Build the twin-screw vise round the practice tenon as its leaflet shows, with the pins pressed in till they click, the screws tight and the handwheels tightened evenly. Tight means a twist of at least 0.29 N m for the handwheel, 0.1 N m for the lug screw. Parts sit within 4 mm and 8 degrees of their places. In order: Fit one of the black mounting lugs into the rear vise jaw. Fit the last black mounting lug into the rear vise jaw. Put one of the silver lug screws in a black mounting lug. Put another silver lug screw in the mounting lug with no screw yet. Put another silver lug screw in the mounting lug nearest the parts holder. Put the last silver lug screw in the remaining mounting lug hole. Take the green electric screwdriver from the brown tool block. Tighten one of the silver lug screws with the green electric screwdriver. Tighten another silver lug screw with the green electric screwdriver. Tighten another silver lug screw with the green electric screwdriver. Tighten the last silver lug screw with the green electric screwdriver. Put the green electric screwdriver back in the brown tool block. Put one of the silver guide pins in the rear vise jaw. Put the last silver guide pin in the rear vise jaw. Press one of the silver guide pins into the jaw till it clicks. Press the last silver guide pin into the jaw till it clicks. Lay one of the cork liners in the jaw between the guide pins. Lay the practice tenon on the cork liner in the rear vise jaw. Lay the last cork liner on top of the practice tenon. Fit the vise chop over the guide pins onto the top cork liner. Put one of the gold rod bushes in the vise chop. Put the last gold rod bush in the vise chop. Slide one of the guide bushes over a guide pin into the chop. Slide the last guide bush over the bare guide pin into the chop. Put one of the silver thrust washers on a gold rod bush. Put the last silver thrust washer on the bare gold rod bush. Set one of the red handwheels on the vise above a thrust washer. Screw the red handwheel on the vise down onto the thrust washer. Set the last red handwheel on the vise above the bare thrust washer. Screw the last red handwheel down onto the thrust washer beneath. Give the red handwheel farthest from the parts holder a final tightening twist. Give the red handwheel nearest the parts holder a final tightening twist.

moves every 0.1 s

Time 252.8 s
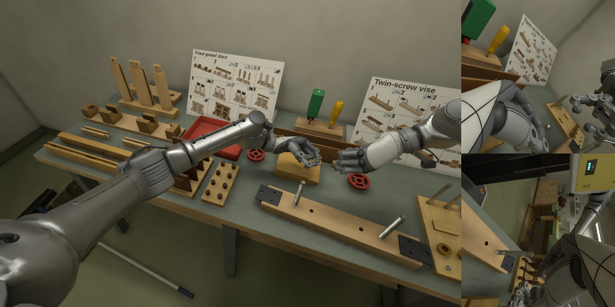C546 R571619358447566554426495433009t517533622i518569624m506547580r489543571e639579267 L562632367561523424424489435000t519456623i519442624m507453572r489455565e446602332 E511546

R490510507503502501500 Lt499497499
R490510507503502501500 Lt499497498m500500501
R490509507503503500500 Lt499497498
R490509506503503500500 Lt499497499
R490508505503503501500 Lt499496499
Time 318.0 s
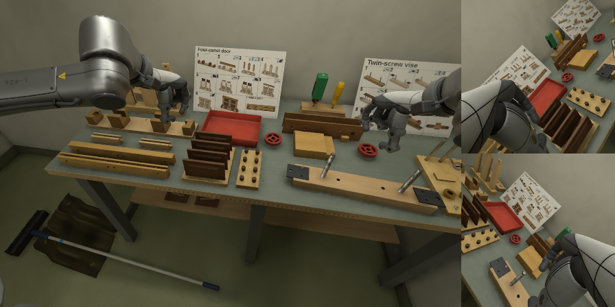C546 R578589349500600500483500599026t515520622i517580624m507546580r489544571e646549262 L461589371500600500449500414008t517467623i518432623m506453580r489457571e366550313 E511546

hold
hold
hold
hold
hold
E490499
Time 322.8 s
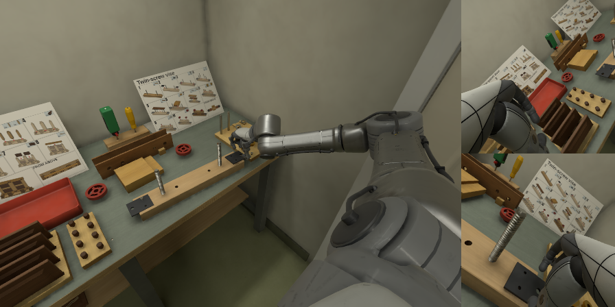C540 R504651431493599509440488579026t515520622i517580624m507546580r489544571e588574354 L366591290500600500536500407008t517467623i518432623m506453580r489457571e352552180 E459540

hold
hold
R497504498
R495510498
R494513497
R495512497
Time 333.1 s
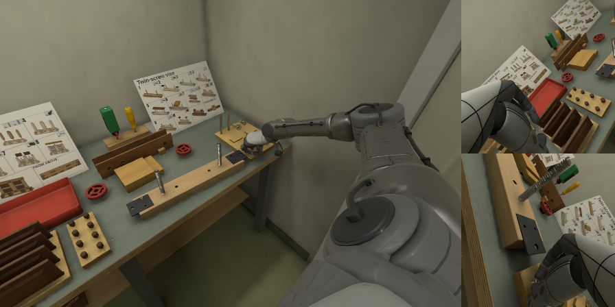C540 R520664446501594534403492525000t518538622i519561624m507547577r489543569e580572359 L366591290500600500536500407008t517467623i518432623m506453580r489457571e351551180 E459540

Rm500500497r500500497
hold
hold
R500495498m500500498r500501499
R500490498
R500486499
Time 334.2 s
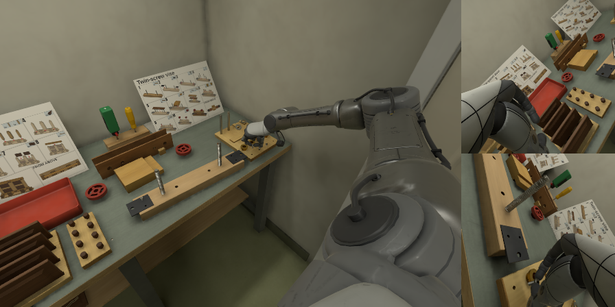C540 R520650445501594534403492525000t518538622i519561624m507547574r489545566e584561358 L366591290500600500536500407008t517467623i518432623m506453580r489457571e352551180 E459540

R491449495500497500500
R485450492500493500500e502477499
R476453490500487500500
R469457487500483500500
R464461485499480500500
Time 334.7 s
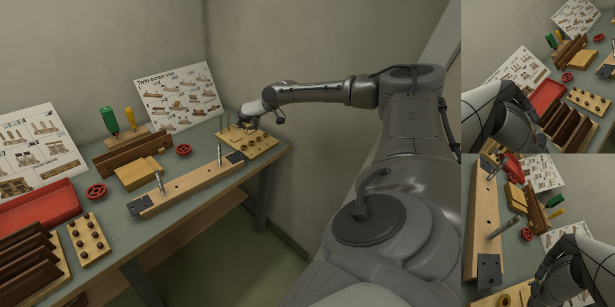C540 R511627442496594535401492510000t518538622i519561624m507547574r489545566e586550358 L366591290500600500536500407008t517467623i518432623m506453580r489457571e351552180 E459540

R463466484499480500500
R468486486499483501500
R475509489499487501500
R486533494
R495546497500497500500e487527506
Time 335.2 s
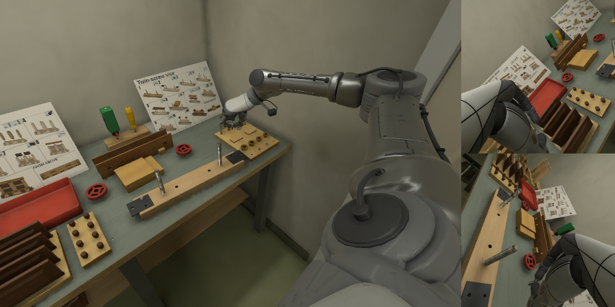C540 R496624437487594532402492484000t518538622i519561624m507547574r489545566e580556361 L366591290500600500536500407008t517467623i518432623m506453580r489457571e352552180 E459540

R500549498e489527504
R500544499e488526504
R500537498e489523503
R500531498e490520502
R500523498e491516502
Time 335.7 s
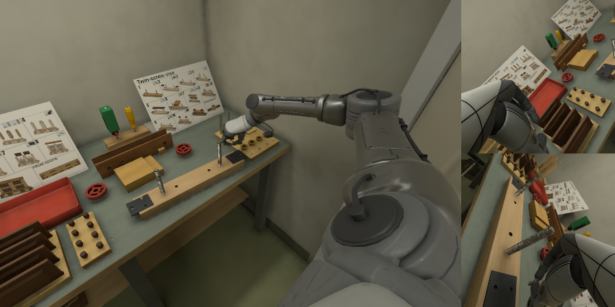C540 R496646436487594532402492483000t518538622i519561624m507547574r489545566e575567362 L366590290500600500536500407008t517467623i518432623m506453580r489457571e352551180 E459540

R500517499
R500509499
hold
hold
hold
hold
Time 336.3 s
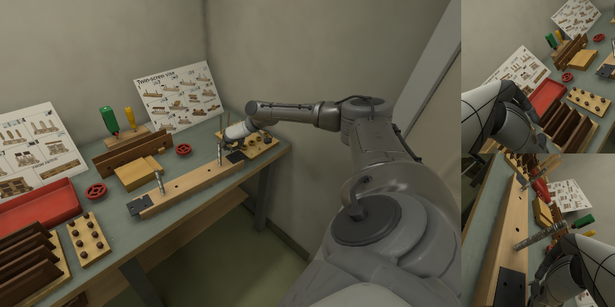C540 R496651436487594532402492484000t518538622i519561624m507547574r489545566e574570362 L366590290500600500536500407008t517467623i518432623m506453580r489457571e352551180 E459540

R500502499
R500506499
R500508499
R500507499
R500505499
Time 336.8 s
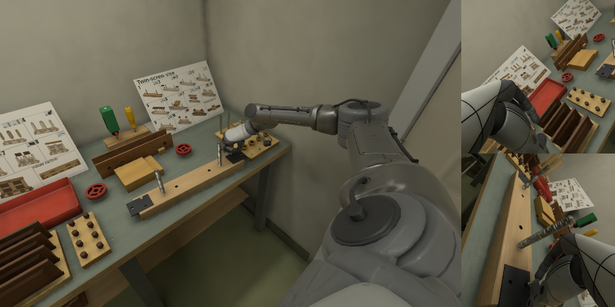C540 R496654437487594532402492483000t518538622i519561624m507547574r489545566e573572362 L366590290500600500536500407008t517467623i518432623m506453580r489457571e352551180 E459540

R501503499
R501501498
R500500498
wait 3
R500499499
hold
R500499499
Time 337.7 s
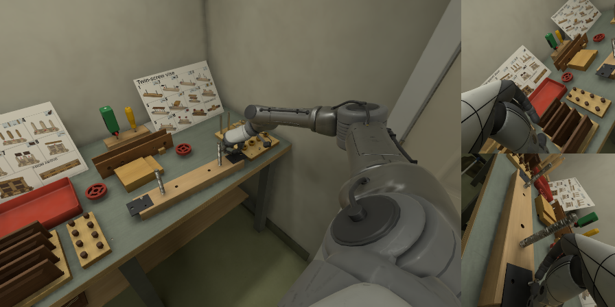C540 R496656437487594532402492484000t518538622i519561624m507547574r489545566e573573362 L366590290500600500536500407008t517467623i518432623m506453580r489457571e352551180 E459540

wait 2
R500499499t500503499i500499499r500500499
R500500499
hold
R500500499t500503499i501497499
R500500499
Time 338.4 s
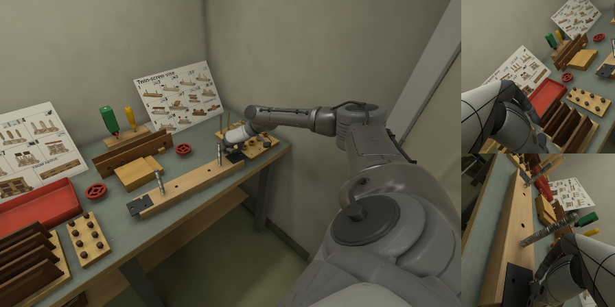C540 R496656437487594532402492484000t518539622i519562624m507547574r489545565e572574362 L366590290500600500536500407008t517467623i518432623m506453580r489457571e352551180 E459540

hold
R500500498
hold
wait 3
R500499499
R500500499
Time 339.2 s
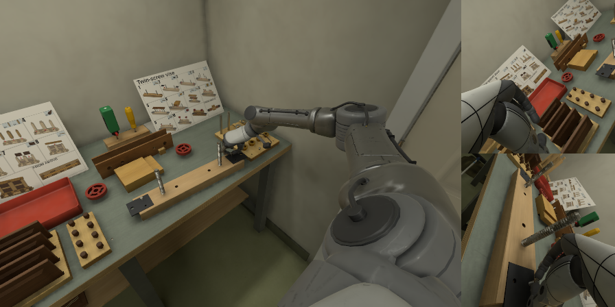C540 R496657437487594532402492484000t518539622i519562624m507547573r489545565e572574362 L366590290500600500536500407008t517467623i518432623m506453580r489457571e352551180 E459540

hold
R501500499
R501500499
hold
hold
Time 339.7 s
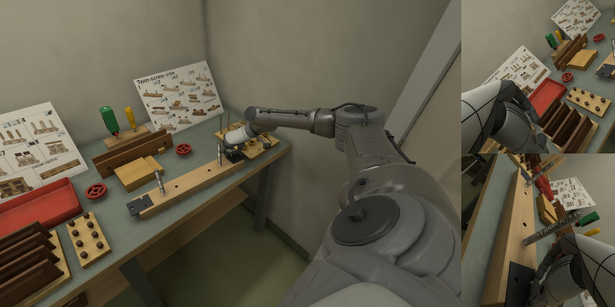C540 R496657437487594532402492483000t518539622i519562624m507547573r489545565e572575362 L366590290500600500536500407008t517467623i518432623m506453580r489457571e352551180 E459540

hold
Rt500501500i500499500
Rt500501500i500499500
Rt500499500i500501500
hold
Rt500498500i500501500
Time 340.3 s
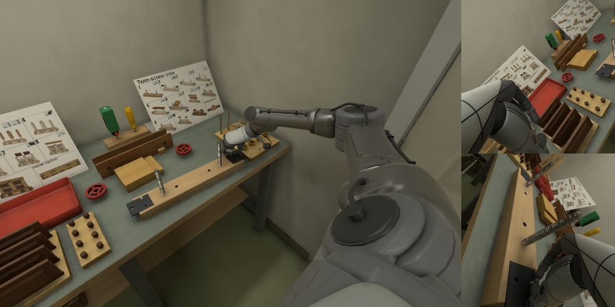C540 R496657437487594532402492484001t518538622i519563624m507547573r489545565e572575362 L366590290500600500536500407008t517467623i518432623m506453580r489457571e352551180 E459540

Ri500502500
Rt500496500i500504500
Ri499504500m500500502r500499502
Rm500500504r500499504
Rm500500505r500499505
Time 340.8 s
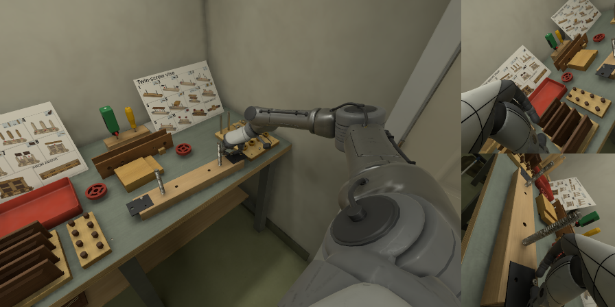C540 R496657437487594532402492484007t517534622i519567624m507547575r489544567e572575362 L366590290500600500536500407008t517467623i518432623m506453580r489457571e352551180 E459540

Rm500500504r500500504
hold
Rm499500502
R500498499
R500497499
hold
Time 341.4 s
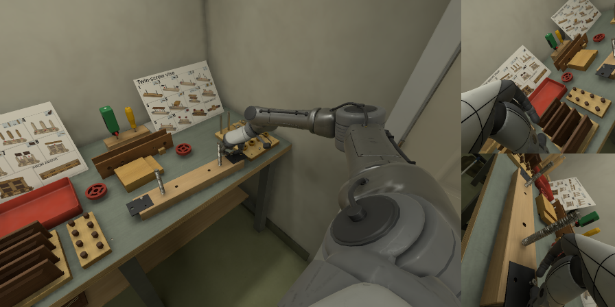C540 R496657437487594532402492484007t517534622i518568624m506547580r489544571e572575362 L366590290500600500536500407008t517467623i518432623m506453580r489457571e352551180 E459540

hold
R500499498
hold
R500494499i500500499
R500486499
R500477499
R500471498
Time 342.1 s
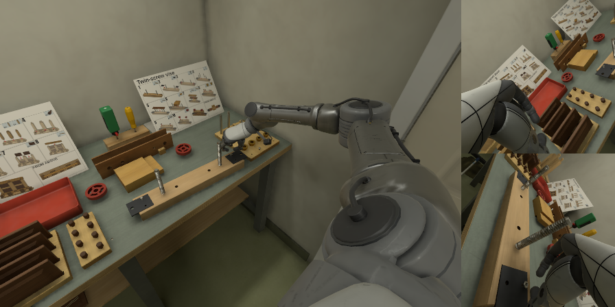C540 R496651437487594532402492484007t517533622i519568623m506547580r489544571e573572362 L366590290500600500536500407008t517467623i518432623m506453580r489457571e352551180 E459540

R501463499t500499500i500501500e505477502
R501455499
R500447499
R500443498i499500500
R504446500500501500500
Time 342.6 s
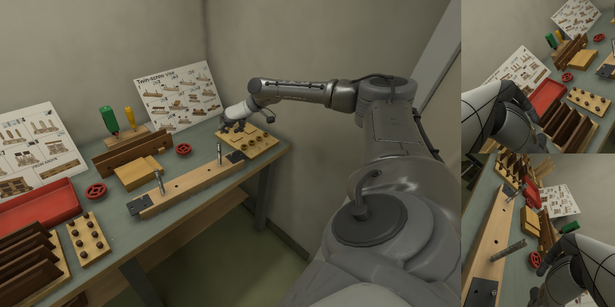C540 R496626437487594532402492484008t517533622i518569623m506547580r489544571e579558362 L366590290500600500536500407008t517467623i518432623m506453580r489457571e352551180 E459540

R511454504500504500500e507477496
R522474510499508500500e507483495
R534501515499513500500e508494496
R543522519500516500500e509503495
R546529520500517500500
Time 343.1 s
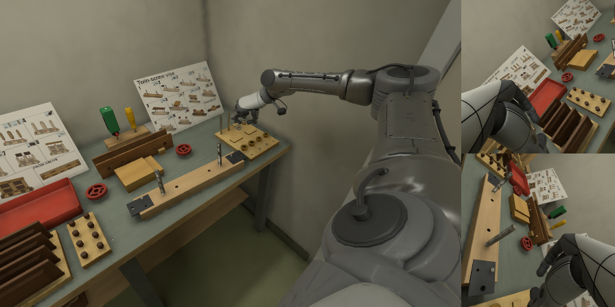C540 R509622443493594533400492500009t517533622i518569623m506547580r489544571e584552359 L366591290500600500536500407008t517467623i518432623m506453580r489457571e352552180 E459540

R545529520500516500500
R542531518501516500500
R533534514501514500500
R521539508
R510540504501503499500
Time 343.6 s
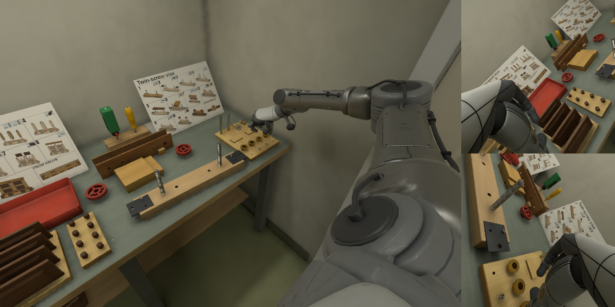C540 R528642452500594534403492524009t517533622i518569623m506547580r489544571e585559358 L366591290500600500536500407008t517467623i518432623m506453580r489457571e351552180 E459540

R504537501e489524504
R501528499e489517505
R500521498e491517504
R500513498500500500500e493513502
R500506498
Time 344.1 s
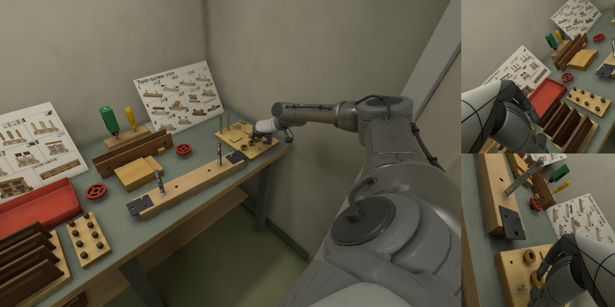C540 R529654452501594534403492525009t517533622i518569623m506547580r489544571e582568359 L366591290500600500536500407008t517467623i518432623m506453580r489457571e352551180 E459540

hold
hold
hold
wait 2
R500497499
hold
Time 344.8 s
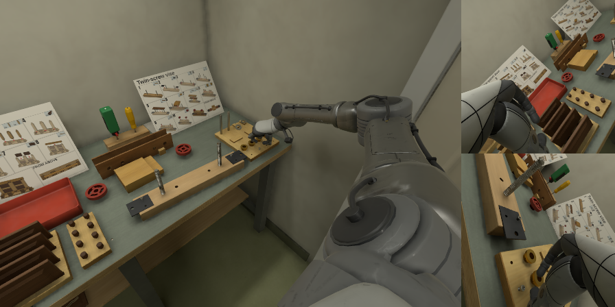C540 R529654452501594534403492525009t517533622i518569623m506547580r489544571e581568359 L366591290500600500536500407008t517467623i518432623m506453580r489457571e351551180 E459540

hold
hold
R499505500t500501500i500499500
R499511501t500503499i500497499m500500498r500500499
R500514502t500501500i500499500m500501500r500500501
R501514502t500503499i500497499m500500498r500500499
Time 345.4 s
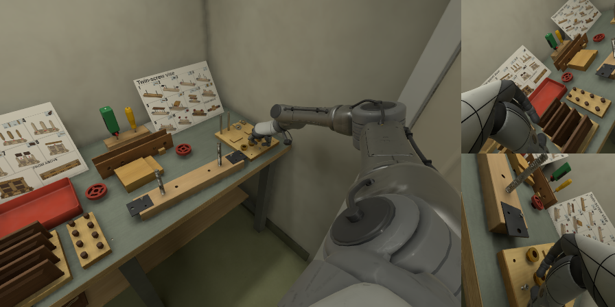C540 R529658453501594534403492524006t517534622i518567623m506547579r489544570e579572359 L366591290500600500536500407008t517467623i518432623m506453580r489457571e351552180 E459540

R501512501t500500501i500500501m500500501r500500501
R500510499
R500507499
R500507498
hold
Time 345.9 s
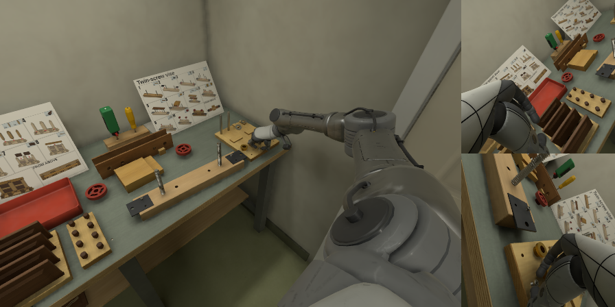C540 R529663454501594534403492524006t517534623i518568624m506546580r489544571e577577359 L366591290500600500536500407008t517467623i518432623m506453580r489457571e351551180 E459540

R500500499
Rt500499500
hold
Rt500502500i500497500
Rt501504500i501494499
hold
Rt501504501i501494500
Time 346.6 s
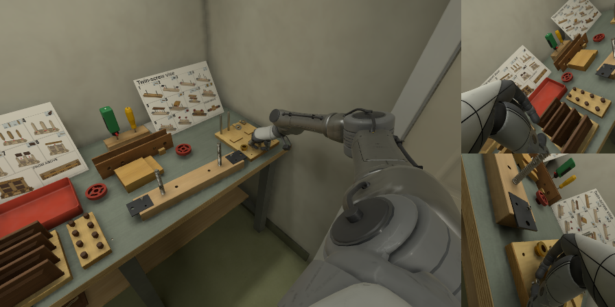C540 R529664454501594534403492525001t517537622i519563624m506547580r489544571e577577360 L366591290500600500536500407008t517467623i518432623m506453580r489457571e351552180 E459540

Rt501504500i500495500
Rt500501500i500499499
Rt500502499i500498498m500500498r500500498
Rm500500497r500500497
Rt500504499i500496499m500500497r500500497
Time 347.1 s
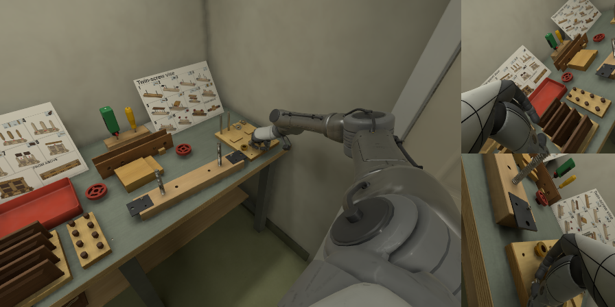C540 R529664454501594534403492525000t518538622i519562623m507547578r489544570e577577359 L366591290500600500536500407008t517467623i518432623m506453580r489457571e351552180 E459540

Rm500500497r500500497
hold
Rm500501498r500501498
R500495499
R500491499
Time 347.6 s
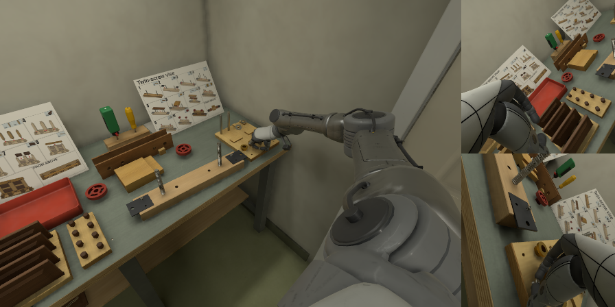C540 R529664454501594534403492525000t518538622i519561624m507547574r489544566e577577359 L366591290500600500536500407008t517467623i518432623m506453580r489457571e352552180 E459540

R500486499
R500484498
R499479498
R500473498e505481502
R500464498e507474501
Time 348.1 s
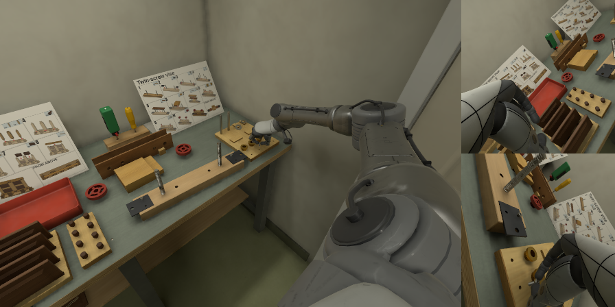C540 R529655454501594534403492525000t518539622i519561624m507548574r489545566e580570359 L366591290500600500536500407008t517467623i518432623m506453580r489457571e351551180 E459540

R499456498e508470500
R493450493500498500500
R487450487500495500500
R478455479500490500500
R472463473500486500500
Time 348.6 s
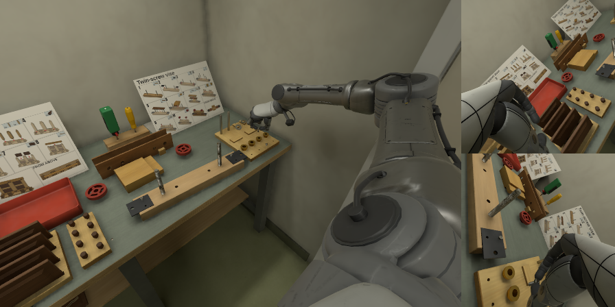C540 R524632449499594535402492518000t518539622i519561624m507548574r489545566e586554357 L366591290500600500536500407008t517467623i518432623m506453580r489457571e351551180 E459540

R467468469499485500500
R465471468499484500500
R464472467499484501500e498488500
R465477468499485501500
R473497475500488500500
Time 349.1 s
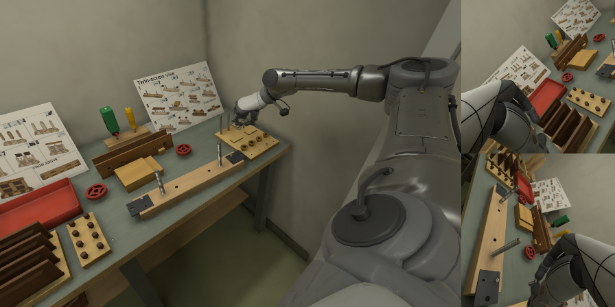C540 R508620435491594533400492494000t518539622i519561624m507548574r489545566e588547356 L366591290500600500536500407008t517467623i518432623m506453580r489457571e351552180 E459540

R482521483500491500500
R490539491
R496545497499498501500
R500545498
R501541498
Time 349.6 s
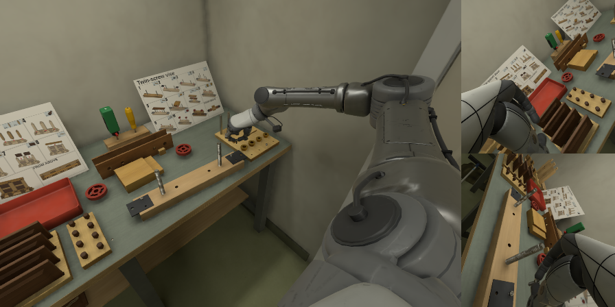C540 R501636430487594531402492484000t518539622i519561624m507548574r489545566e584558358 L366591290500600500536500407008t517467623i518432623m506453580r489457571e352552180 E459540

R500534498t500503499m500500499r500500499e491521504
R500529498e490516504
R500522499e492514503
R500515499t499503499
R500509498t499503499
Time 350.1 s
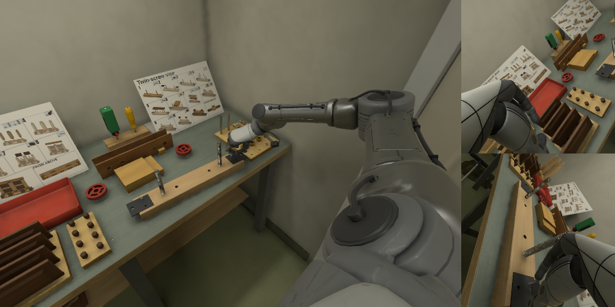C540 R501650430487594531402492484000t518539622i519561624m507548573r489545565e581565360 L366591290500600500536500407008t517467623i518432623m506453580r489457571e352551180 E459540

Rt499503499
R500499499t499503499
Rt499503499
R500499499t499503499
R500502499t499503499
R500506499t499503499
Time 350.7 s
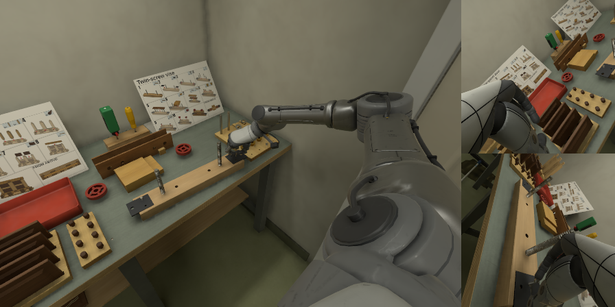C540 R501651430487594532402492484000t518539622i519561624m507548573r489545565e581566360 L366591290500600500536500407008t517467623i518432623m506453580r489457571e352551180 E459540

R500508499t499503499
R500507499t499503499
R500505499t499503499
R500504499t499503499i501496498
Rt499503499
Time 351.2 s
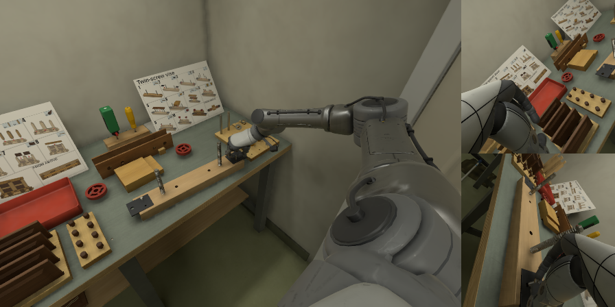C540 R501655430487594531402492484000t518539622i519561624m507548573r489545565e580569360 L366591290500600500536500407008t517467623i518432623m506453580r489457571e352551180 E459540

Rt499503499
Rt499503499
Rt499503499
Rt499503499
Rt499503499
Rt499503499
R501499498t499503499
Rt499503499
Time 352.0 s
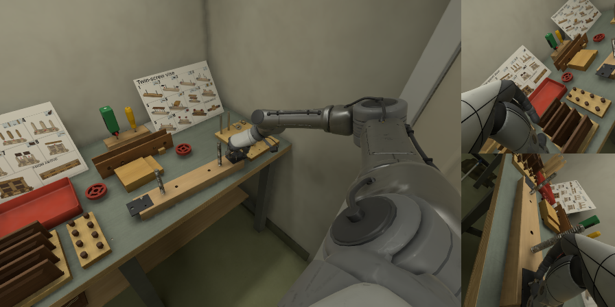C540 R501656430487594532402492484000t518538622i519561624m507548573r489545565e580569360 L366591290500600500536500407008t517467623i518432623m506453580r489457571e352551180 E459540

Rt499503499i500497499
Rt499503499
Rt499503499
Rt499504499
Rt499504499
Rt499504499
R500499499t499503499
R500500499t499503499
